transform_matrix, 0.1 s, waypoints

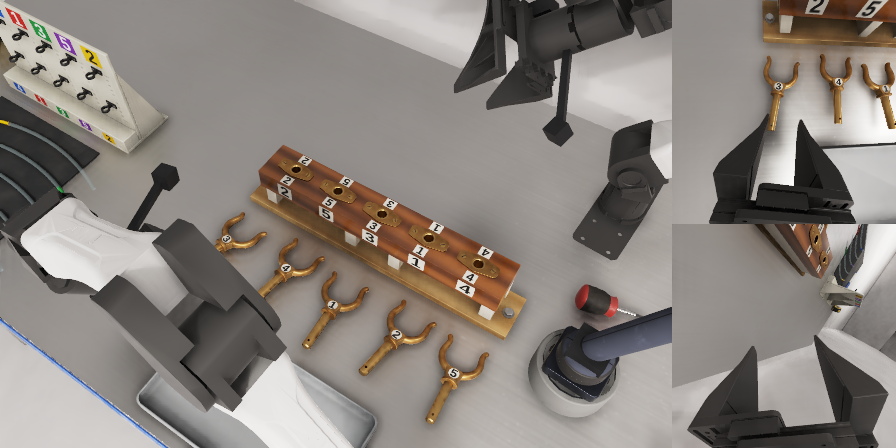R 281 -188 187, 74 22 -64, 38 65 66, 75. L 481 180 62, -5 -56 -83, -99 12 -1, 38. Camera 45 398 764, 37 -44 -82, -78 -62 -2
right matrix: -0.560 0.379 0.737 0.281 0.730 0.645 0.223 -0.188 -0.391 0.663 -0.638 0.187; gripper: 0.075
left matrix: -0.104 -0.993 -0.053 0.481 -0.823 0.116 -0.556 0.180 0.558 -0.014 -0.830 0.062; gripper: 0.038

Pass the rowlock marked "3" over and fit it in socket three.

right matrix: -0.562 0.376 0.737 0.281 0.728 0.647 0.225 -0.187 -0.392 0.663 -0.638 0.187
left matrix: -0.104 -0.993 -0.053 0.492 -0.823 0.116 -0.556 0.163 0.558 -0.014 -0.830 0.028
